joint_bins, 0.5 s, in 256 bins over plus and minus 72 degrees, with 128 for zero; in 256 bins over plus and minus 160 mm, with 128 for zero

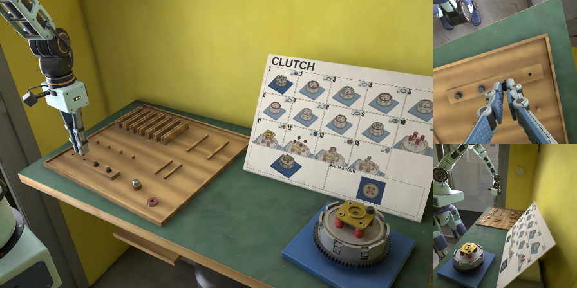R joints -55 38 -13 109 14 34 27, 361 330 67, 0 0 -100, -11 99 0, 9. Torso joints 400. Base. Camera 8 -545 610, 59 60 -54, 69 -72 -6

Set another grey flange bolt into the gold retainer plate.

141 112 128 139 121 132 107 0 128 128 128 128
